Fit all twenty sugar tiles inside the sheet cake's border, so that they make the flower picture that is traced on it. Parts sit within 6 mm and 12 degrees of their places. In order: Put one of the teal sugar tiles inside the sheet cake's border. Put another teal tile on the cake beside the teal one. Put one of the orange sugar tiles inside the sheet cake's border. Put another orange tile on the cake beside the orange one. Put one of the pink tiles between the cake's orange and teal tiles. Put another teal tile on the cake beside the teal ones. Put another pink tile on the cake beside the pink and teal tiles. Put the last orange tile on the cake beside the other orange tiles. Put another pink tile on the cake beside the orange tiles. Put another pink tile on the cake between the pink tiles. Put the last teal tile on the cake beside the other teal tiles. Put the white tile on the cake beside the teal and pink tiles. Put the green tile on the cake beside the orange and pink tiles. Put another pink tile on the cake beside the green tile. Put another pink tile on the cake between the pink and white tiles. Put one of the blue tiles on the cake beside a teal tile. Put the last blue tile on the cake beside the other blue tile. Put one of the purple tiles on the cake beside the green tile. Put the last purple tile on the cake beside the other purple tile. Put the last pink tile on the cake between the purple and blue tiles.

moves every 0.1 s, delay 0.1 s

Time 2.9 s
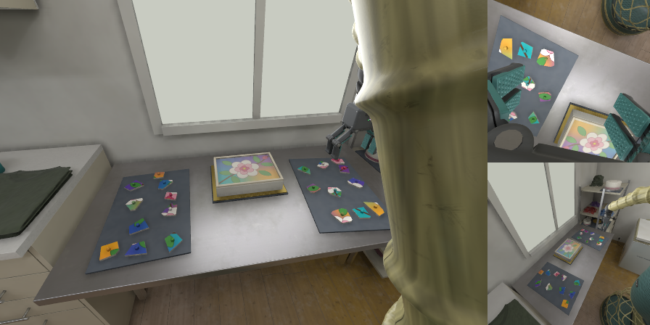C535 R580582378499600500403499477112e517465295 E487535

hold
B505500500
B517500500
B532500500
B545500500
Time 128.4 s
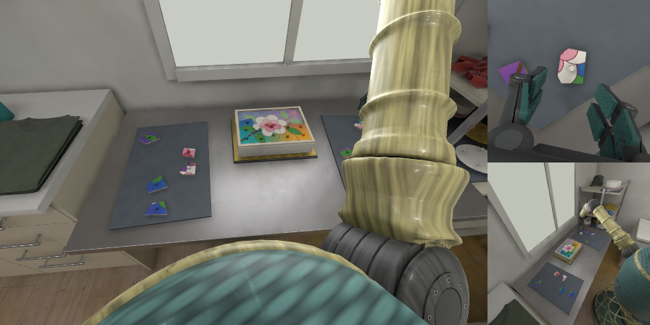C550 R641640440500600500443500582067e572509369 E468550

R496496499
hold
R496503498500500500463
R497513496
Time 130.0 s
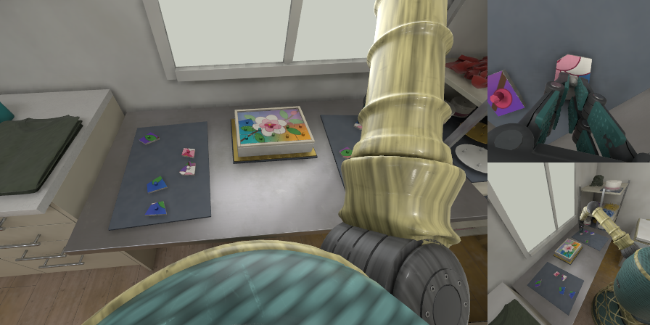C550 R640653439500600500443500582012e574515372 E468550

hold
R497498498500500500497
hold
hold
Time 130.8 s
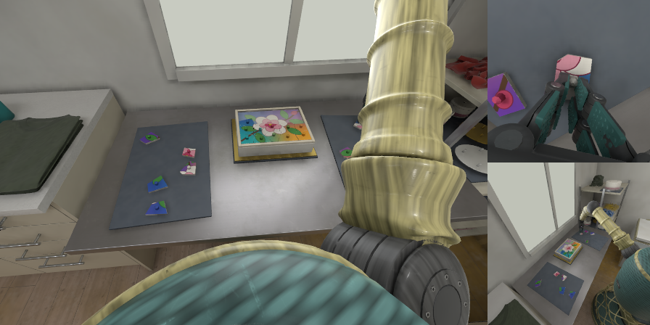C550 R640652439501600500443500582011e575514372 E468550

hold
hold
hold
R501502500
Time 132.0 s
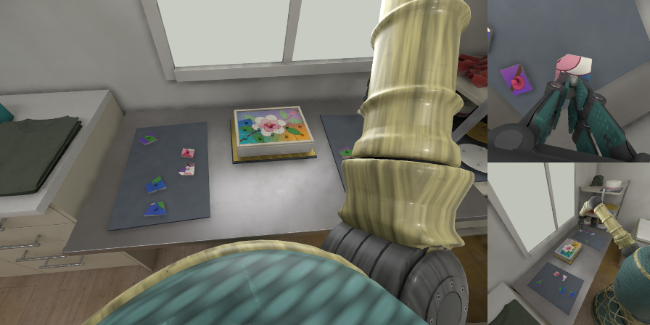C550 R632631438500600501438500579011e566502364 E468550

R435485493500487500500
R434494493499486500500
R436499493499486500500
R439502496499486500500
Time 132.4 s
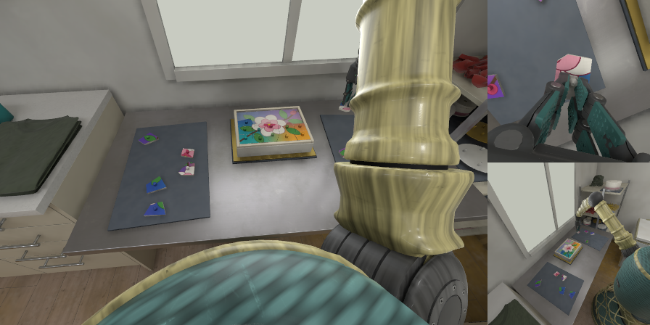C550 R607625436501600501424500565011e551490359 E468550

R442503497499486501500
R444505499500486502500
R446507499500486502500e476494494
R443504497499486501500e472493493
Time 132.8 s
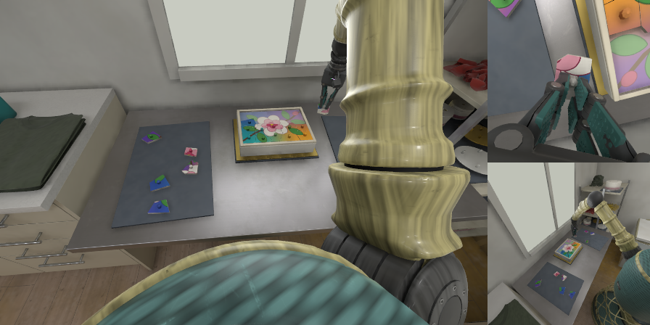C550 R585625436501600501412500548011e545486358 E469550

R437498494499486500500e472492491
R436496492500486500500e474493490
R435497493500486500500e474496491
R437499495500486501500e475497492
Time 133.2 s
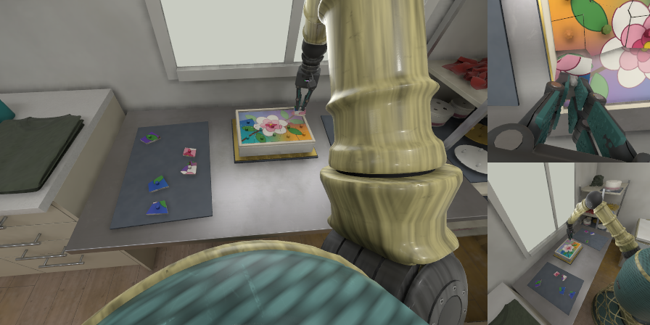C550 R558625434501600501404501528011e531483354 E468550

R442502497500486501500
R444502496500486501500
R442500494500487501500
R447503494500489501500
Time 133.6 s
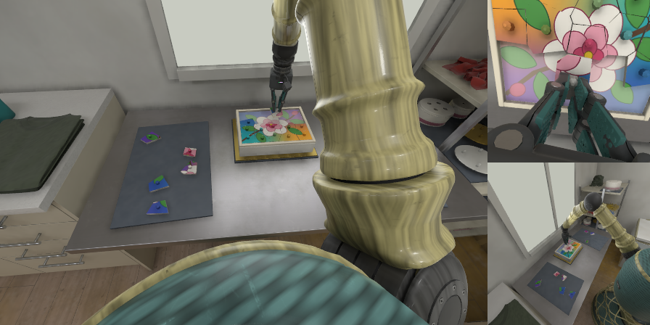C550 R533626432500600501400500508011e519482350 E468550

R459511497500491500500
R477519499500494500500
R493521500
R500512499500500501500
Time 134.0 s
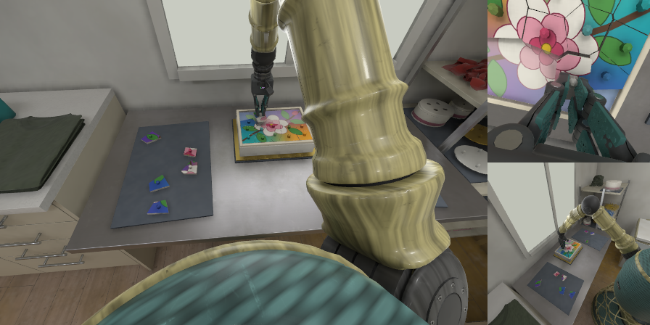C550 R519630431501600501400501497011e512484350 E468550

R500504499
hold
R500499500
R502499500
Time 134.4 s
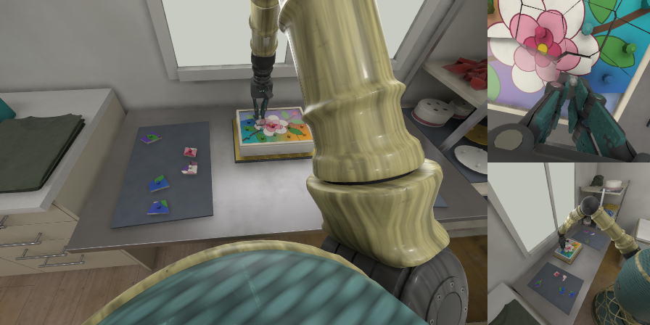C550 R518634431500600501400500497011e512486352 E468550

hold
hold
R501498499
hold
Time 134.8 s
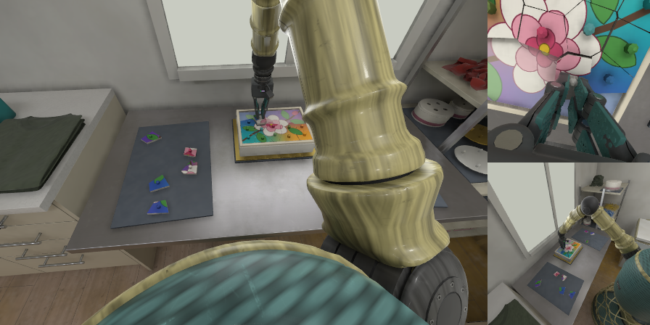C550 R519634431500600501400500497011e513486352 E468550

hold
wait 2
R499500500
R498502501
R499505501
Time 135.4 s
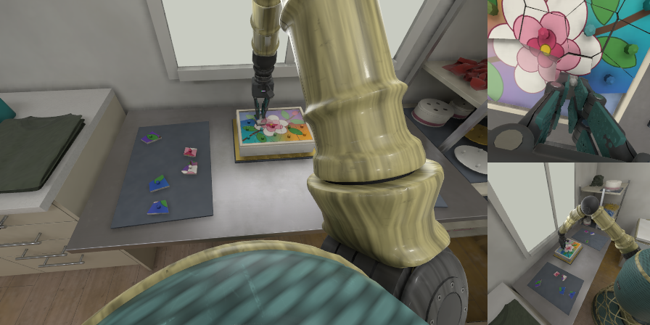C550 R519633431500600501400500497011e513485352 E468550

R499507500
R499506499
R498503497
R499502497
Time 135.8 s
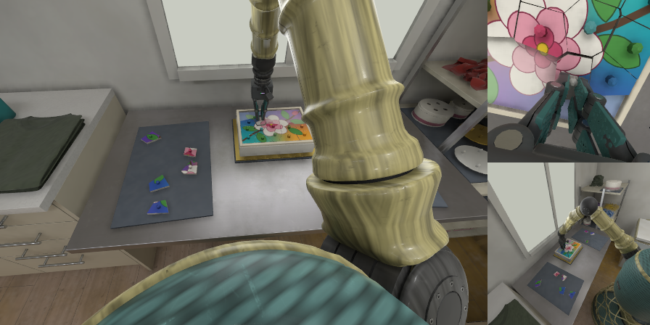C550 R519636431500600501400500497011e512487353 E468550

R499502499
hold
hold
R500500499
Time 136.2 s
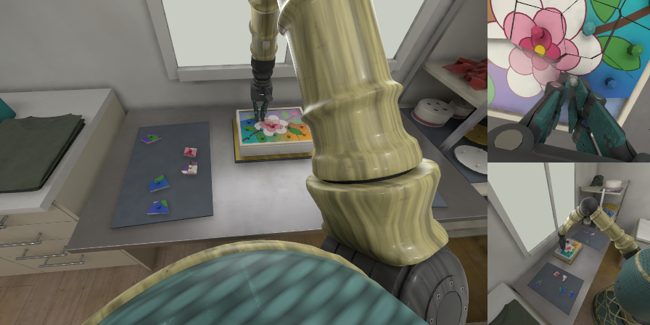C550 R518637431500600501400500497011e512487354 E468550

hold
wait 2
R499500500
R498501500
hold
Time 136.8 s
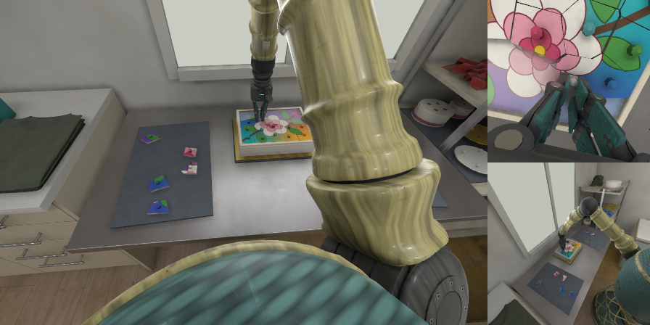C550 R518637431500600501400500497011e512487354 E468550

hold
R499501499500500500510
R498501499
hold
R500500500
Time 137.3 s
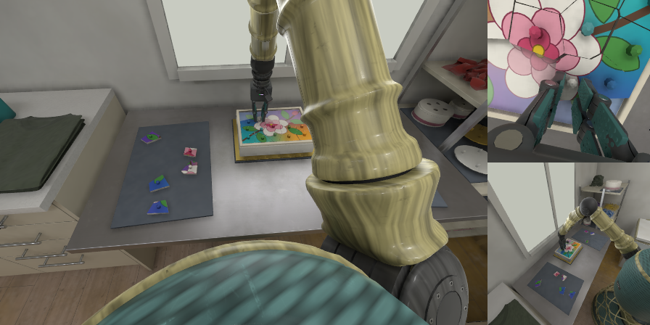C550 R518637430500600501400500497021e512487354 E468550

R501494500
R500483500
R506473498
R518469493
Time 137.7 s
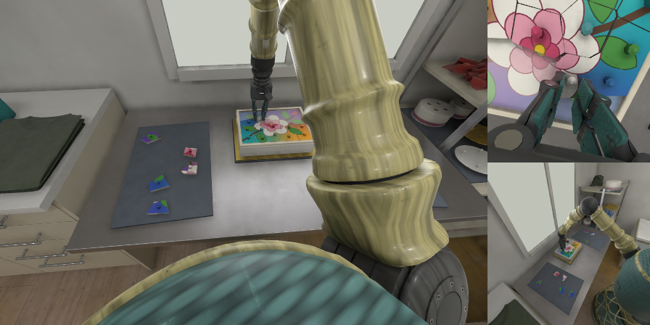C550 R518634430500600501400500497021e512486352 E468550

R534476487499500500513
R549489483e528484492
R559498480499500500527
R560500479
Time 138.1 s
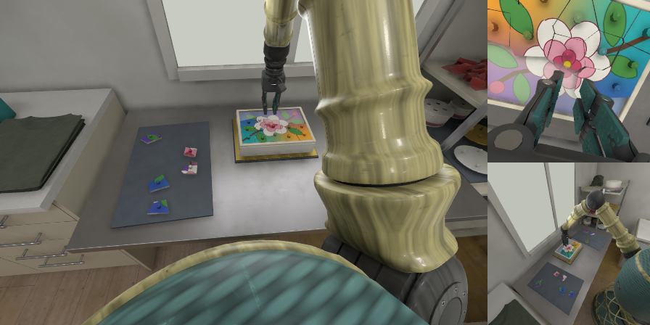C550 R528625427500600500400500497026e521478347 E468550

R560499479500500499513
R559499479
R560499478500501499507
R561500478
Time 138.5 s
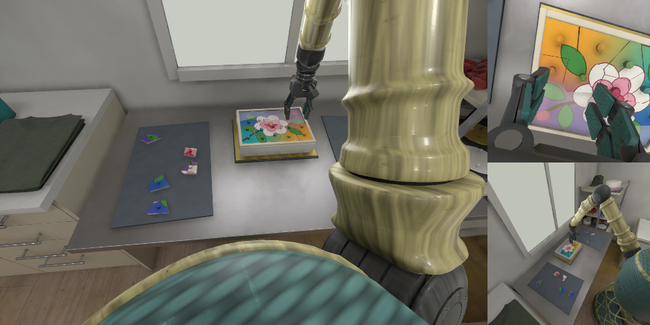C550 R557625417500600500400500497062e538473345 E468550

R561500478
R560499479
R560500479
R560502479
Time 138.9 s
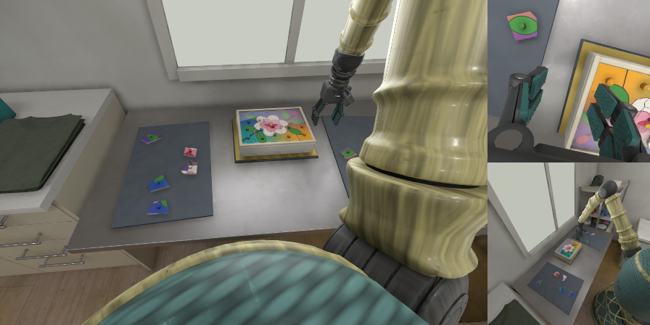C550 R583625408500600500400500497067e557471341 E468550

R554510481
R540523486
R525530492499500499500
R511528497
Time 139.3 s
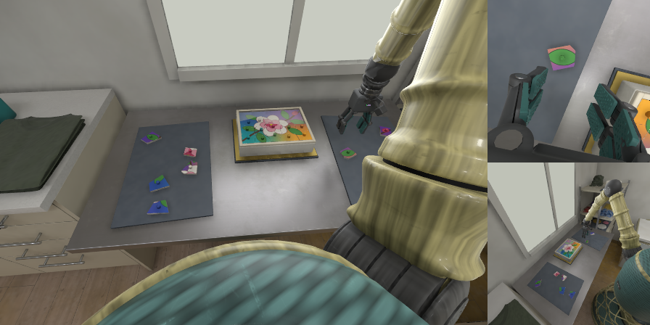C550 R605630400499600500400499497067e574473340 E468550

R503520499
R499508499
hold
hold
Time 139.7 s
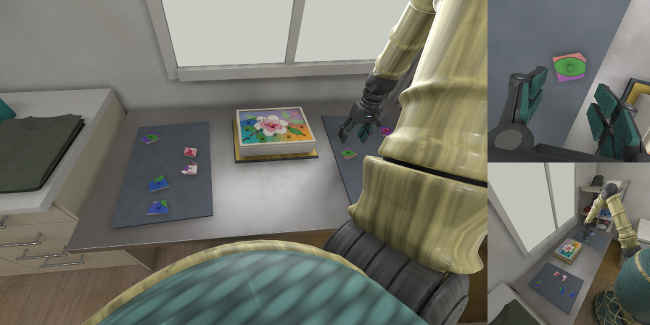C550 R608639399500600499400500498067e578479344 E468550

hold
hold
R500507498500500500463
R501515496
